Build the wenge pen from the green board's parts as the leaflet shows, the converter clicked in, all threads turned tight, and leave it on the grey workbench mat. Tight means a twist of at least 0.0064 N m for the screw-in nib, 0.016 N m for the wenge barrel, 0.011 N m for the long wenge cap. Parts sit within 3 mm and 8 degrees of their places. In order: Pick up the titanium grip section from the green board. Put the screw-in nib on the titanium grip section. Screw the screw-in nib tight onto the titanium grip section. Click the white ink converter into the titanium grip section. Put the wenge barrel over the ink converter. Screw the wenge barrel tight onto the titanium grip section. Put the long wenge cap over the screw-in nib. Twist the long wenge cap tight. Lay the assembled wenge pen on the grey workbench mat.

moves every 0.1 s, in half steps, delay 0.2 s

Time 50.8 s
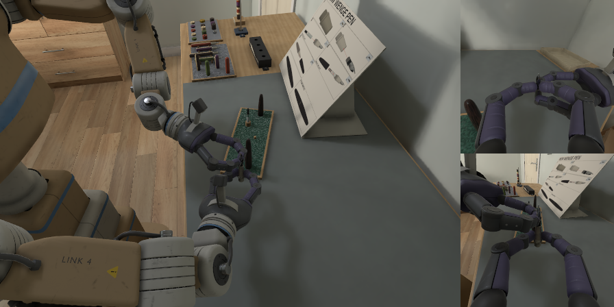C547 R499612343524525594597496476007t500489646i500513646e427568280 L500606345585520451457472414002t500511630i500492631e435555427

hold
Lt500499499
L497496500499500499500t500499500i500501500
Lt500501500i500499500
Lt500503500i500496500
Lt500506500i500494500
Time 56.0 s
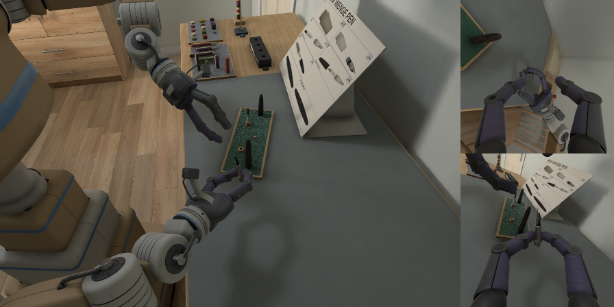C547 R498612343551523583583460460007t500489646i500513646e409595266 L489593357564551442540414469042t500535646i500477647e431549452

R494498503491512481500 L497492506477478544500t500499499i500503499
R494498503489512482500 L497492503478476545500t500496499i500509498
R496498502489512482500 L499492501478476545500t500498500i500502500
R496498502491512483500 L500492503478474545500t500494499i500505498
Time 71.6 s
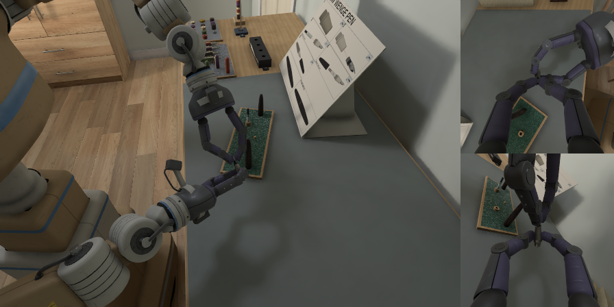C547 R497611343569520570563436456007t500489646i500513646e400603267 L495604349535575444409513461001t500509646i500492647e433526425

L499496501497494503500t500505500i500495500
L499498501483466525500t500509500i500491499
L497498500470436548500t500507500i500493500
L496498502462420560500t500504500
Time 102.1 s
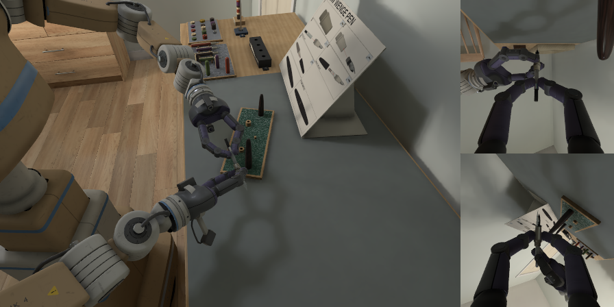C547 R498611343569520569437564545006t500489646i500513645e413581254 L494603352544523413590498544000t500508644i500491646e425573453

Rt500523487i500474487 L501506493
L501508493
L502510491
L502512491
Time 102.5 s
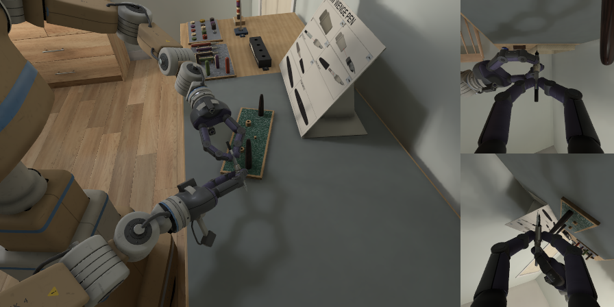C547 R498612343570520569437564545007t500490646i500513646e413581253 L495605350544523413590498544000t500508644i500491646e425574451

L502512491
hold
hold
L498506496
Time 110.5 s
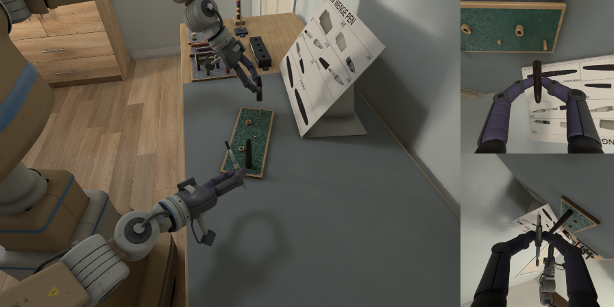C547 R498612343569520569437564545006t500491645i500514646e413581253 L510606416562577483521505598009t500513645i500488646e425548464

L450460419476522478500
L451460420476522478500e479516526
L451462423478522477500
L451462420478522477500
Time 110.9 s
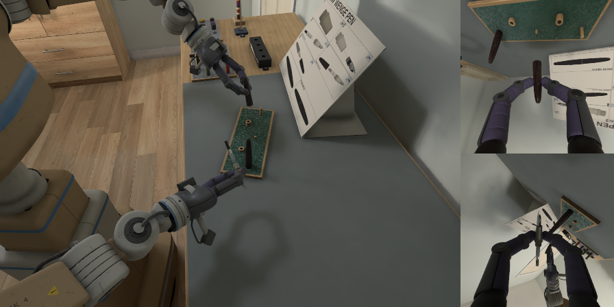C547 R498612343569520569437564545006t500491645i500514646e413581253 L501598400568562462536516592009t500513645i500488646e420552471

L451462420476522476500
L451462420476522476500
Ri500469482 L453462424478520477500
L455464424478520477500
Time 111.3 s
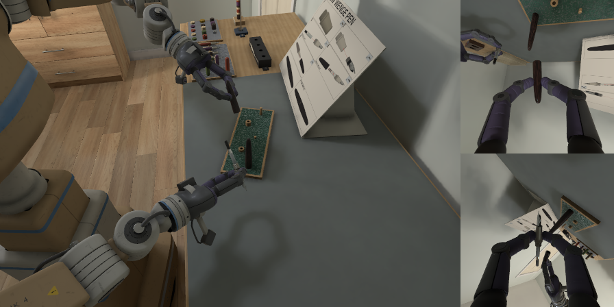C547 R498612343569520569437564545006t500491645i500514646e413581253 L491590383570543443553522582009t500513645i500488646e417558474

L464474432481518480500
L478488447485512484500
L491504459
L501518469
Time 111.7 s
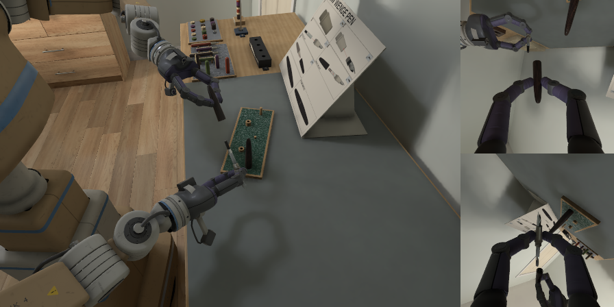C547 R498612343569520569437564545006t500491645i500514646e413581253 L484584369567525431565524572009t500513645i500488646e417566471

L506522476499502499500
L506520481e510510480
L504510490
hold
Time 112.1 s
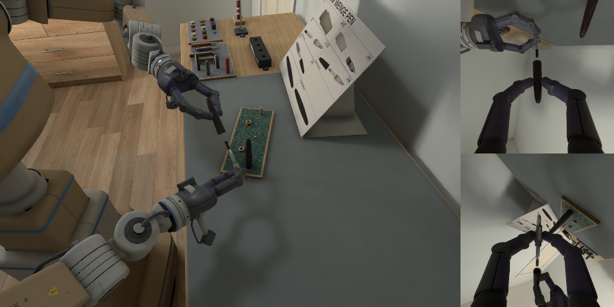C547 R498612343569520569437564545006t500491645i500514646e413581254 L486589363567523429566524571009t500513645i500488646e419570467

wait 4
L499496501
Rt500518491
hold
hold
L500500497500498500500
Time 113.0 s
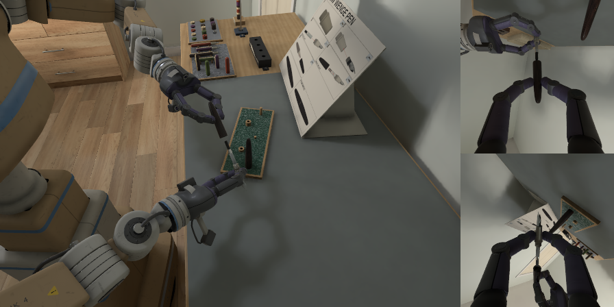C547 R498612343569520569437564545006t500490645i500513646e413581254 L486589363567523429566524571009t500513645i500488646e419570467

L501504493
L502510489501498499500
L505514486
L509522481
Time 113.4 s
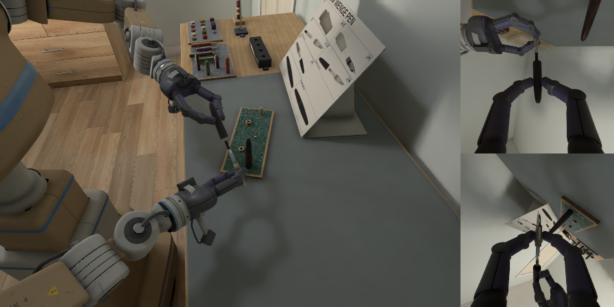C547 R498612343569520569437564545006t500490645i500513646e413581254 L487590362567523430566524571009t500513645i500488646e420571465

L512528475
L513530474
L512530475
L508520483
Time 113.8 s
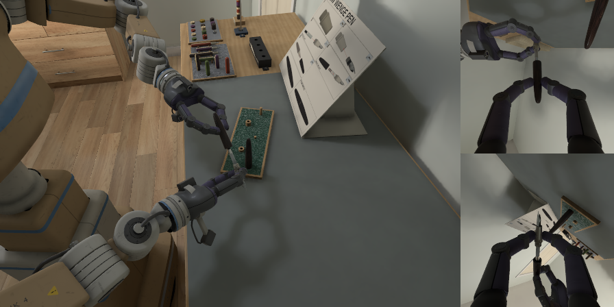C547 R498612343569520569437564545006t500490645i500513646e413581254 L489595358568523430566524572009t500513645i500488646e421575460

L505514488
L504510493
L502508491
L502508491
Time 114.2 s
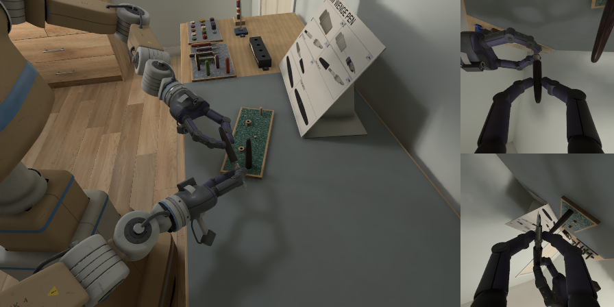C547 R498612343569520569437564545006t500490645i500513646e413581254 L491600355568523430566524572009t500513645i500488646e422577456

L501506493500502497500
L500504497504512490500
L501500501511522483500
L502498504515528478500
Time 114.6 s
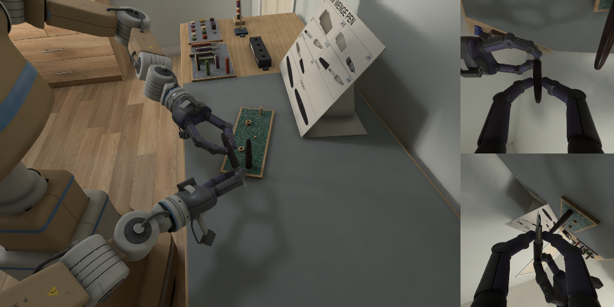C547 R498612343569520569437564545006t500490645i500513646e413581254 L492602353567522429567523571009t500513645i500488646e422578455

Ri500468481 L500498503516530477500
L500498503515530478500
L501498501513530477500
L501498501513530477500
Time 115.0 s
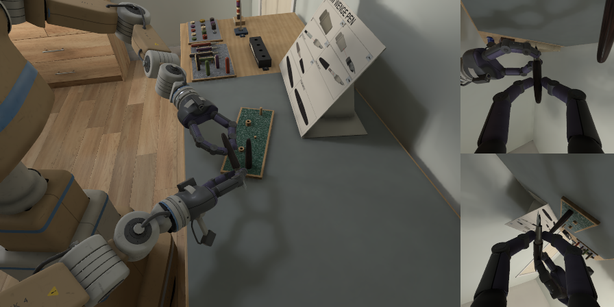C547 R498612343569520569437564545006t500490645i500513646e413581254 L492602353556520419582505557009t500513645i500488646e423574456

L501498501515530478500
L501498501516530477500
L501498501514530475500
L500496500513530477500
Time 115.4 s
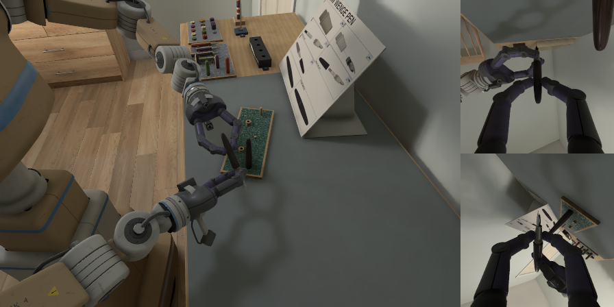C547 R498612343569520569437564545006t500490646i500513646e413581254 L493602354540521411591486538009t500513645i500488646e426570455

L500496500513528480500
L500496500509518487500
hold
hold
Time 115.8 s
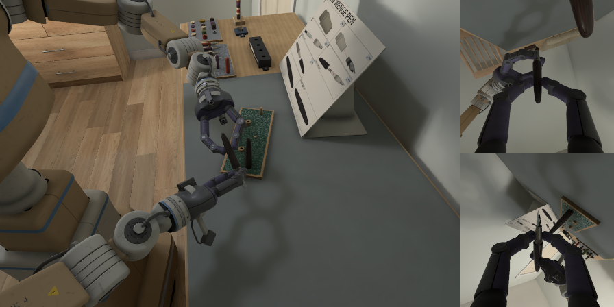C547 R498612343569520569437564545006t500490646i500513646e413581254 L493602354525524406593468517009t500513645i500488646e429565451

hold
Lt500491496i500514494
Lt500497499i500505499
Lt500501500i500499500
L499498499503500500500t500503500i500497500
L497496497510494507500t500505500i500495500
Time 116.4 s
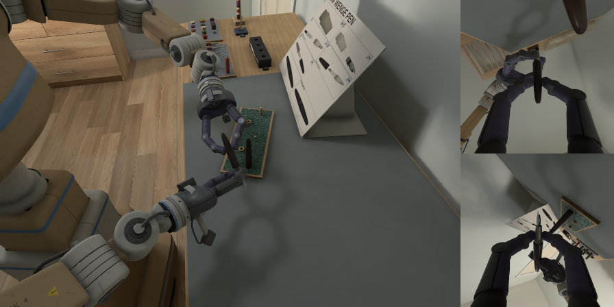C547 R498612343569520569437564545006t500490646i500513646e413581253 L493602354524525406593467516010t500514645i500488647e429565451

L496492496520486513500t500509500i500490500
L496490499528482517500t500506500i500492500
L496490499531480517500
L497492497529482516500e513442480
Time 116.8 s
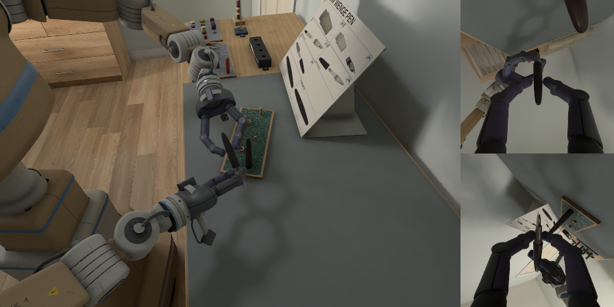C547 R498611343569520569437564545006t500490646i500513646e413581253 L493602353528535411594472518024t500521646i500481647e430559452

L497492497528482517500
L497492497528482517500
L497492497529480518500
L497492497531482517500
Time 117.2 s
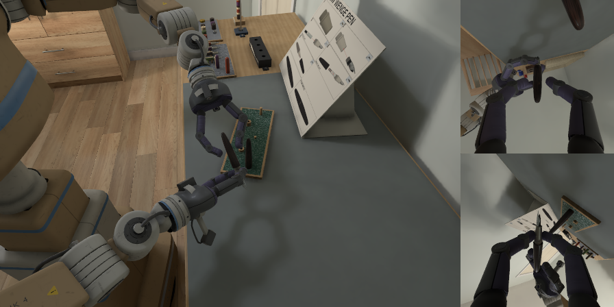C547 R498611343569520569437564545006t500490646i500513646e413581254 L493601353534555424594479526029t500523645i500477646e433548447

L497490497525478520500
L496494499502458537500
L497494500477432555500
L497498503463420564500
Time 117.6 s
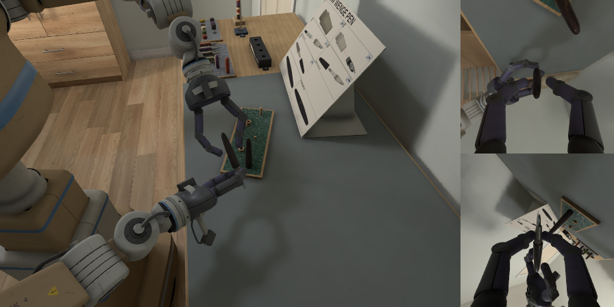C547 R498612343569520569437564545006t500490646i500513646e413581254 L493601353535572440592487538029t500523645i500477646e435540438

L499498501461416567500
L497498500461416567500
L496496499461416567500
L497496500459416566500
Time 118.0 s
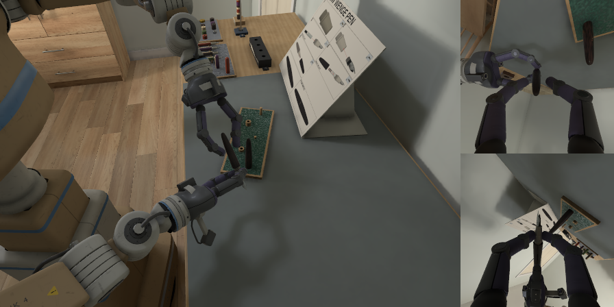C547 R498612343569520569437564545006t500490646i500513646e413581254 L493601353535574442553536577029t500523645i500477646e435547437

L497498500462418563500e500520494
L497498500462416565500
L497498500462418565500
L497496500461418564500
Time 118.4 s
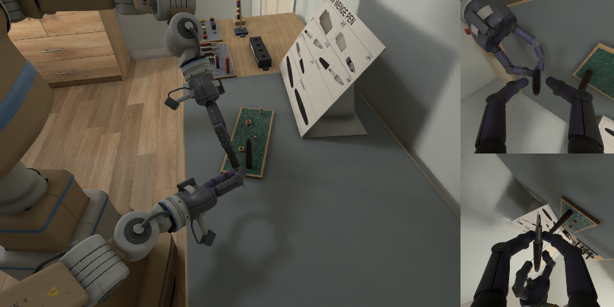C547 R497612343569520569437564545006t500490646i500513646e413581253 L493601353535574442480566572029t500523645i500477646e435552436

L497498503461418564500
L497496503461418564500
L497498500459416566500
L496498499461416564500
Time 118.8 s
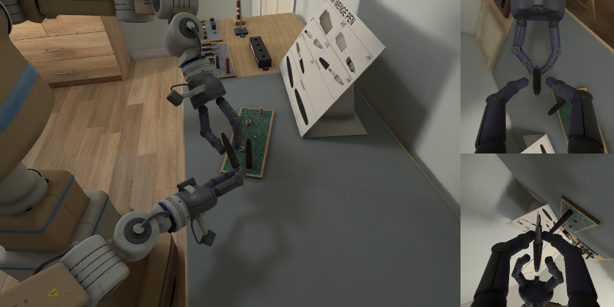C547 R498611343569520569437564545006t500490646i500513646e413581253 L493601353534574442420556523029t500523645i500477646e435558435

L497498500462418565500
L497496500462416565500
L496498502465422560500
L496498502476450538500
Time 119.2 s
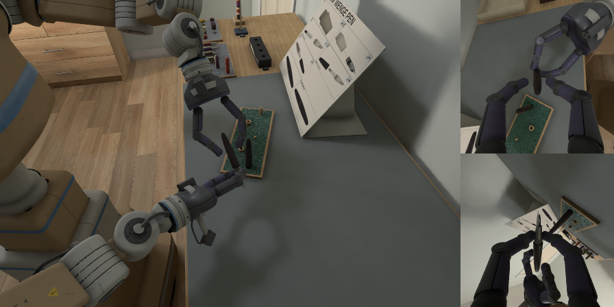C547 R498612343569520569437564545006t500490646i500513646e413581253 L493601353534574442409510459029t500523645i500477646e434563431

hold
hold
hold
L497494500501498501500t500496500i500505500
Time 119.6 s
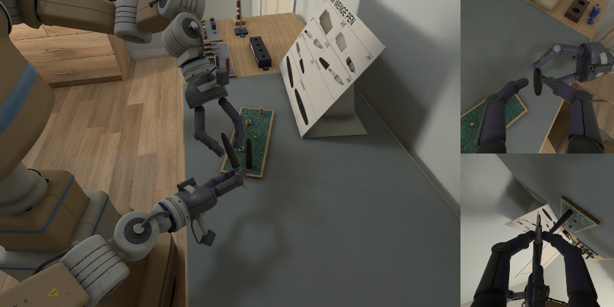C547 R498612343569520569437564545006t500490646i500513646e413581253 L493601353535574442426484435029t500523645i500477646e434565431

L496492499
hold
Lt500496501i500505500
Li500505500
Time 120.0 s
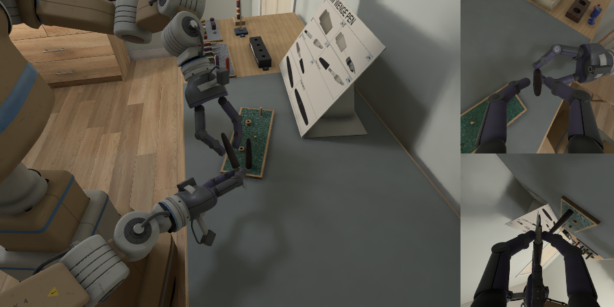C547 R498612343569520569437564545006t500490646i500513646e413581253 L493600353535574443427483434021t500519645i500482646e434564430

Lt500496500i500505500
Lt500495500i500505500
L497498500504506496500t500495500i500505500
L497498500516532474500t500499499i500502499
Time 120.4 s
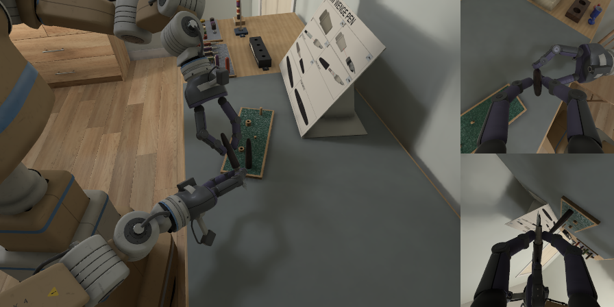C547 R498612343569520569437564545006t500490646i500513646e413581253 L493600353535574443427484434012t500515646i500486647e434564429

L497496500529562453500t500497498i500507497
L497496503537578439500t500493496i500512494
L497496503538582437500t500491497i500513495
L497498503538584437500
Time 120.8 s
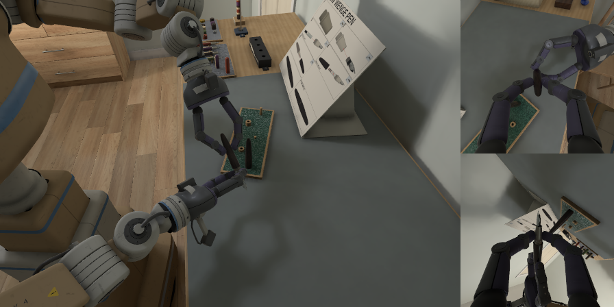C547 R498611343569520569437564545006t500490646i500513646e413581253 L493600353535574443408516464010t500514646i500488646e434562431

L497496500538582437500t500492497
L497496500538582437500
L496496502538582437500i500512495
L497496503538582437500
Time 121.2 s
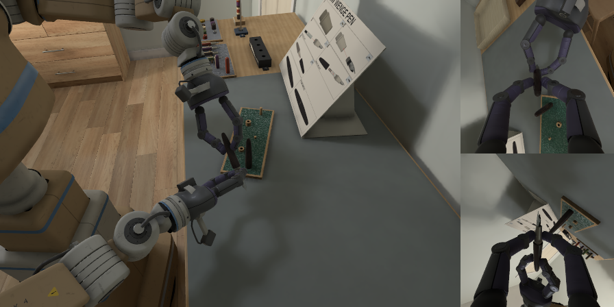C547 R498612343569520569437564545006t500490646i500513646e413581253 L493600353535574443423557528009t500513646i500488646e435558433

L497498503537580439500
L499496501538582437500
L497496500537580439500
L497496500539582436500
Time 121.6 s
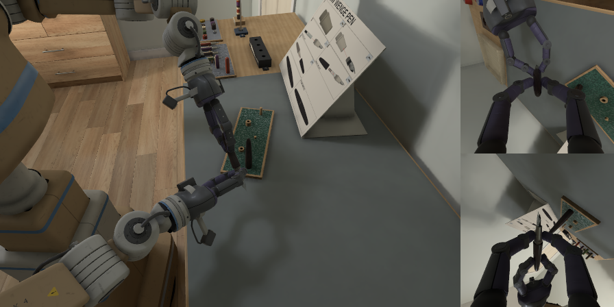C547 R498612343569520569437564545006t500490646i500513646e413581253 L493600353535574443482565574009t500513646i500488646e435553435

L496496502538582437500
L496496502538582437500
L496498502537580439500
L497496500537580439500
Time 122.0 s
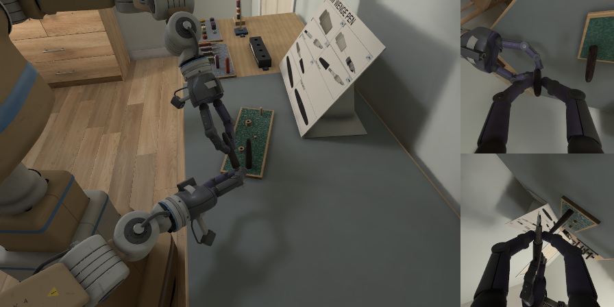C547 R498611343569520569437564545006t500490646i500513646e413581253 L493600353535574443553534577009t500513646i500488646e435548436

L499496501538582437500e501464496
L497496500538582437500
L496496502539582436500
L496498502539582436500
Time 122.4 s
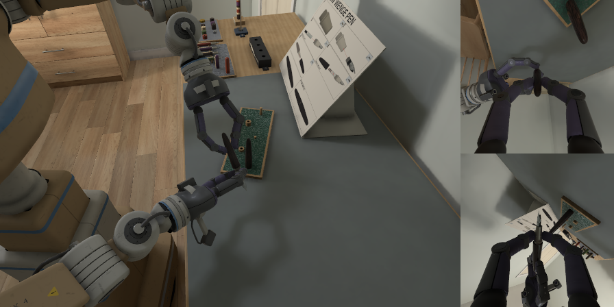C547 R498611343569520569437564545006t500490646i500513646e413581253 L493600353535574443592485536009t500513646i500488646e435541437

L497496503538580437500
L497496500537582439500
L497496500538582437500
L497496503538580437500
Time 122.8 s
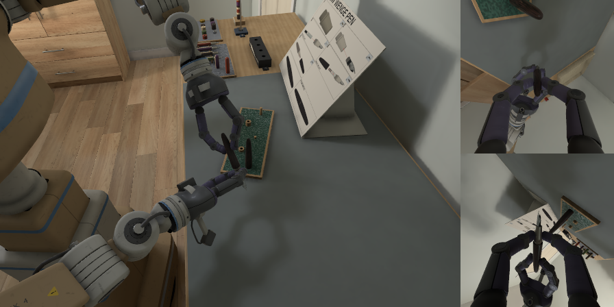C547 R498611343569520569437564545006t500490646i500513646e413581253 L493600353535574443577443472009t500513646i500488646e434535436

L497496503538580437500
L496496502538582437500
Rt500518491i500468480 L497496500538582437500
L499496501538582437500
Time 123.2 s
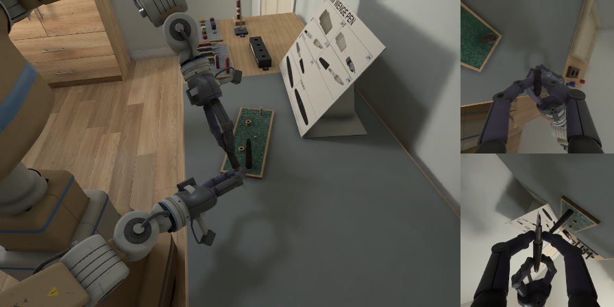C547 R497611343569520569437564545006t500490646i500513646e413581253 L493600353535574443518435426009t500513646i500488646e433530434

L497498503538584437500
L496498502538582437500e498492490
L496496502535576440500
L496496502522548464500
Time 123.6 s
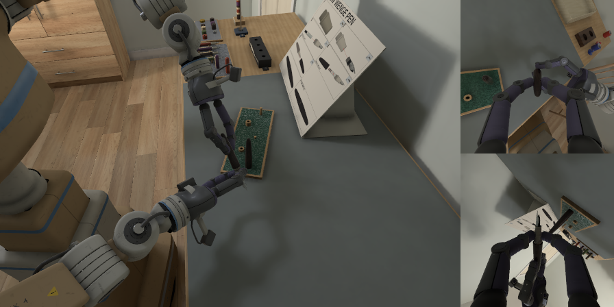C547 R497612343569520569437564545006t500490646i500512645e413581253 L493600353535574443447465423009t500513646i500488646e432525432

hold
L499496501501502499500
hold
Lt500494497i500509496
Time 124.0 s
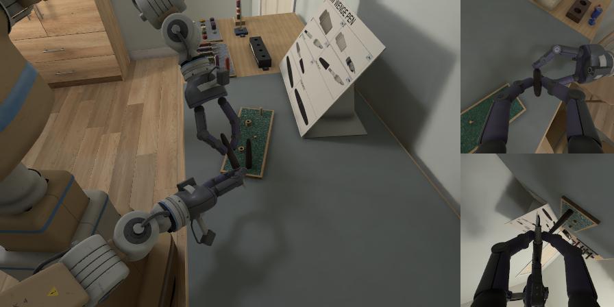C547 R497611343569520569437564545006t500490646i500512645e413581253 L493600353535575443427483433009t500513646i500488646e432524431

Lt500498499i500503499
Lt500501500i500499500
Lt500503500i500497500
L496498502497496503500t500505500i500495500
Ri500470482 L496498502484468523500t500509500i500491500
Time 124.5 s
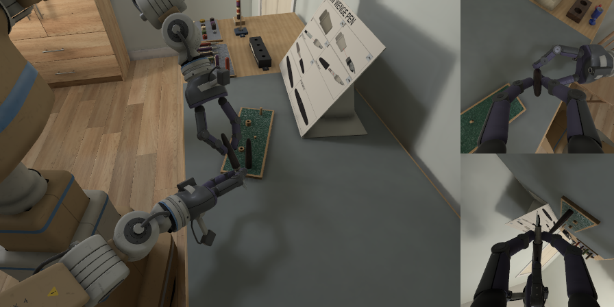C547 R498612343569520569437564545006t500489646i500512645e413581253 L493600353535575443428483433013t500515646i500486647e432524431

L496498502471438547500t500506500
L499496501465422560500i500495500
L499496501462418563500
L496498502462418563500
